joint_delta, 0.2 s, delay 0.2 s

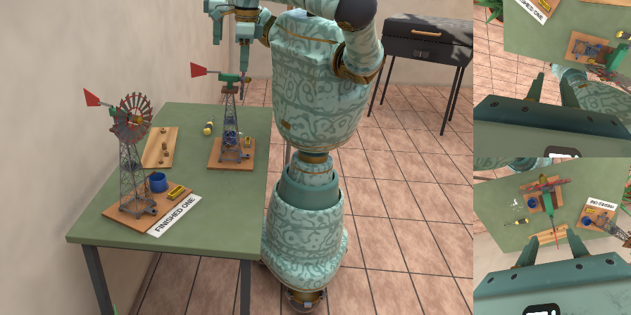R joints 143 25 -96 102 -92 119 -111, 390 -84 457, 5 -3 -100, 55 83 0, 55. L joints 142 32 -101 106 -89 110 2, 403 112 424, 3 -2 -100, -56 -83 0, 32. Torso joints 298. Base. Camera 917 1000 729, -42 -75 -51, -88 48 0

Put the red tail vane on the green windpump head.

done
